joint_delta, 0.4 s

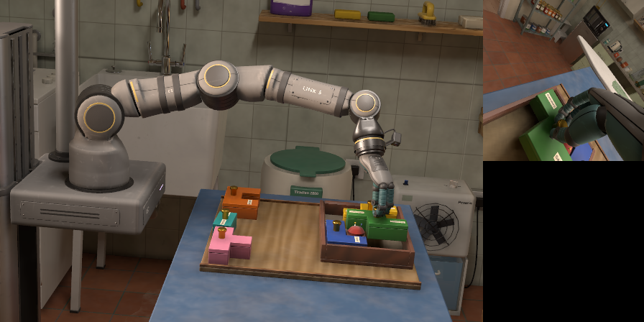R joints -14 69 -41 38 5 68 71, 662 -81 93, -2 4 -100, 31 -95 -4, 6, tips 12 29 105, 19 47 101, 4 48 100. Torso joints 574. Base. Camera 495 -1647 657, -7 95 -29, 99 9 6

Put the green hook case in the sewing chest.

R497507501510500486506494t500513496i499494497m500493496 B500500500
